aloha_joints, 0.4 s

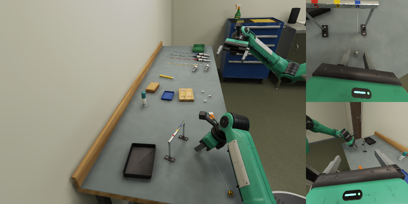R joints 59 21 -33 88 -67 83 -54, 601 -12 300, -25 92 -30, 95 29 11, 110. L joints 4 54 -11 134 -144 86 43, 490 350 34, 54 3 -84, 5 -100 0, 42. Torso joints 620. Camera 194 848 608, 65 -55 -53, -67 -74 -5
[0.076, 0.941, -0.200, 2.335, -2.514, 1.508, 0.745, 0.38, 1.034, 0.364, -0.579, 1.538, -1.167, 1.441, -0.943, 1.00, 0.620]

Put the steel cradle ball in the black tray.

[0.070, 0.921, -0.226, 2.298, -2.551, 1.478, 0.740, 0.38, 1.034, 0.364, -0.579, 1.539, -1.167, 1.441, -0.943, 1.00, 0.620]
